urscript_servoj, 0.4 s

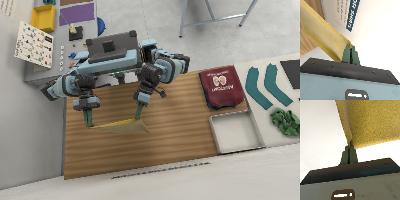R joints 150 28 -74 98 48 -87 64, 588 -114 579, 99 0 -17, 0 100 -2, 3. L joints 153 31 -72 74 95 -74 -52, 595 119 588, 71 -49 -51, 58 -1 82, 4. Torso joints 391. Base. Camera 766 212 1270, -33 -3 -94, 16 98 -9
servoj([2.6257, 0.4847, -1.2896, 1.7116, 0.8362, -1.5230, 1.1243]) # right
rq_move(249) # right
servoj([2.6761, 0.5382, -1.2526, 1.2996, 1.6518, -1.2982, -0.9146]) # left
rq_move(246) # left
set_torso([0.391])
set_base([0.000, 0.000, 0.0000])

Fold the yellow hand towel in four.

servoj([2.5952, 0.4770, -1.3015, 1.6767, 0.8048, -1.4858, 1.1147]) # right
rq_move(254) # right
servoj([2.6462, 0.5224, -1.2549, 1.2644, 1.6356, -1.2748, -0.9469]) # left
rq_move(254) # left
set_base([0.000, 0.000, 0.0004])
